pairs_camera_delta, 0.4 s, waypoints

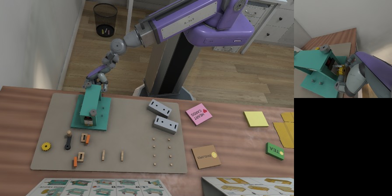R -223 -16 874, 6 100 4, -100 6 8, 6, tips 19 29 104, 18 67 105, 7 33 70, -8 28 64, -17 31 56. Base. Camera 766, 18 -57 -81

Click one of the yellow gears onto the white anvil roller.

position x=+0 y=+8 z=-6 rotation rx=+0.2 ry=+0.0 rz=-0.2 grip=-6 thumb thumb_x=+0 thumb_y=+4 thumb_z=-2 index index_x=+1 index_y=-5 index_z=-2 middle middle_x=+0 middle_y=+0 middle_z=+0 ring ring_x=+0 ring_y=+0 ring_z=-1 little little_x=+1 little_y=+0 little_z=+1 | base forward=+1 left=+0 turn_left=+0.0
